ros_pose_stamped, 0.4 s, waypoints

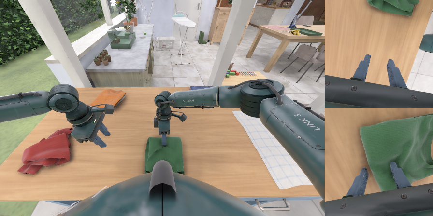R 424 -7 856, -26 -1 -97, -97 -1 26, 50. L 355 223 964, 0 -18 -98, -100 -1 0, 38. Base. Head 0 45. Camera 111 0 1373, 71 0 -70, 0 -100 0
right_pose: {position: {x: 0.4241, y: -0.0071, z: 0.8564}, orientation: {x: 0.707, y: -0.696, z: -0.090, w: 0.093}}
right_gripper: {position: 0.0503}
left_pose: {position: {x: 0.3550, y: 0.2228, z: 0.9640}, orientation: {x: 0.707, y: -0.702, z: 0.063, w: 0.061}}
left_gripper: {position: 0.0377}
base: {forward: 0.0000, left: 0.0000, turn_left: 0.000}
head: {pan: 0.001, tilt: 0.779}

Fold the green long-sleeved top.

right_pose: {position: {x: 0.4244, y: -0.0068, z: 0.8441}, orientation: {x: 0.707, y: -0.696, z: -0.090, w: 0.093}}
left_pose: {position: {x: 0.3550, y: 0.2227, z: 0.9639}, orientation: {x: 0.707, y: -0.702, z: 0.063, w: 0.061}}
head: {pan: 0.001, tilt: 0.781}
